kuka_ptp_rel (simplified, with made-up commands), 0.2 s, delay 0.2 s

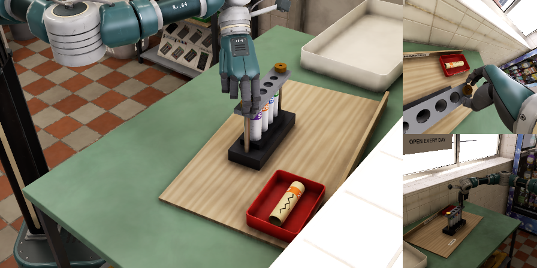R joints 89 51 -88 81 54 -106 110, 602 -383 177, -1 0 -100, 8 -100 0, 38, tips 15 20 124, 24 73 126, 6 73 125, -10 40 63, -21 39 57. Torso joints 696. Base. Camera 530 -1219 748, -3 79 -61, 100 -1 -5

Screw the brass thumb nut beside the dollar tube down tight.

PTP_REL {A1 1.58, A2 0.31, A3 0.90, A4 1.01, A5 0.44, A6 -2.27, A7 -0.72}
GRIP(56.4)
SET_thumb({thumb_x -0.1, thumb_y -9.8, thumb_z 0.0})
SET_index({index_x 0.0, index_y 9.4, index_z 0.0})
SET_middle({middle_x 0.0, middle_y 9.7, middle_z 0.0})
